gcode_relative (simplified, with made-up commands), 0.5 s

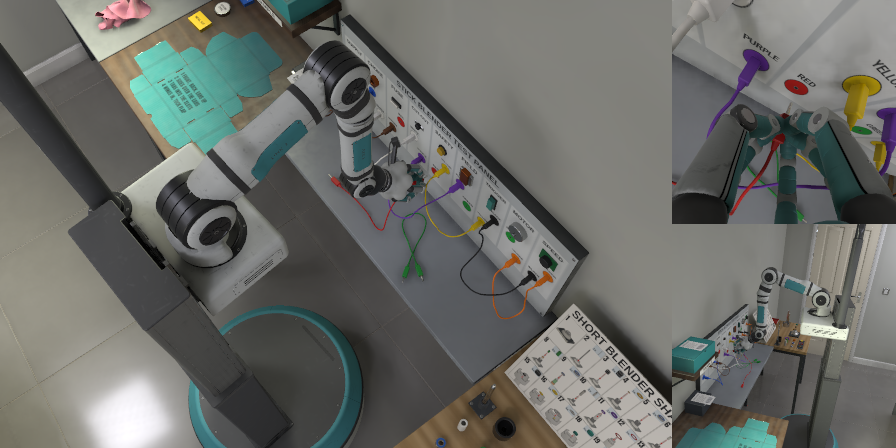R 609 -41 156, 70 -12 -70, -36 -91 -21, 6, tips 0 -10 142, 8 -3 141, 5 7 142, -4 13 144, -11 -9 144. Base. Camera -69 -649 1692, 25 38 -89, 75 -66 -7

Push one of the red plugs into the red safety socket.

G91 G1 X6.9 Y-0.9 Z-8.2 A0.0 B0.0 C0.0 S0.0
M100 (thumb) 0.0 -5.0 4.5
M100 (index) 7.2 -2.1 6.9
M100 (middle) 4.0 6.4 6.8
M100 (ring) -3.3 5.7 5.9
M100 (little) -7.1 -2.5 7.6
